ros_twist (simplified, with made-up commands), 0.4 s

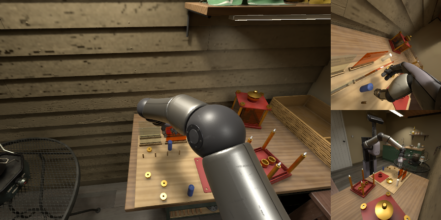R 587 -35 118, -1 -1 -100, 42 -91 0, 33, tips 12 17 104, 20 62 106, 5 62 105, -8 34 55. Base. Camera 138 -2 594, 79 -2 -61, -2 -100 0

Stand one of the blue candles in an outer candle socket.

twist: {linear: {x: 0.000, y: 0.000, z: -0.038}, angular: {x: -0.01, y: -0.01, z: 0.00}}
gripper: {position: 0.033}
thumb: {thumb_x: 0.000, thumb_y: 0.000, thumb_z: 0.000}
index: {index_x: 0.000, index_y: 0.000, index_z: 0.000}
middle: {middle_x: 0.000, middle_y: 0.000, middle_z: 0.000}
ring: {ring_x: 0.000, ring_y: 0.000, ring_z: 0.000}
cmd_vel: {linear: {x: 0.000, y: 0.000}, angular: {z: 0.000}}
